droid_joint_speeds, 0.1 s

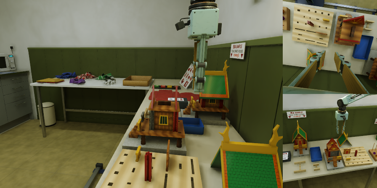R joints 59 34 90 -1 56 32, 448 -705 310, 0 -2 -100, 100 -1 0, 39. Torso joints 147. Camera -219 -596 427, 96 14 -23, 15 -99 0

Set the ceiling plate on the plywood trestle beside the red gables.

[-0.27, -0.09, 0.11, 0.00, -0.02, 0.27, 0.78, 0.000]
